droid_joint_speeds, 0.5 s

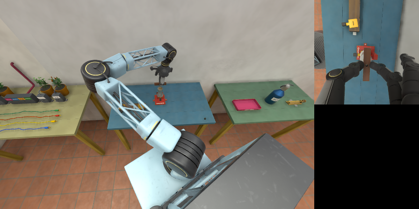R joints -24 74 -88 111 83 89 -57, 620 -265 233, 11 11 -99, 87 -49 4, 13, tips 0 -19 175, 30 100 174, 0 17 177, -30 95 176. Torso joints 481. Camera 3 163 923, 51 -33 -80, -54 -84 0

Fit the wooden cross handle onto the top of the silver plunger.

[0.00, 0.03, 0.03, 0.01, 0.03, -0.02, -0.01, 1.00, 0.000, -0.049, 0.025, 0.000, 0.000, 0.000, 0.000, 0.075, 0.050, 0.000, 0.000, 0.000, 0.000]
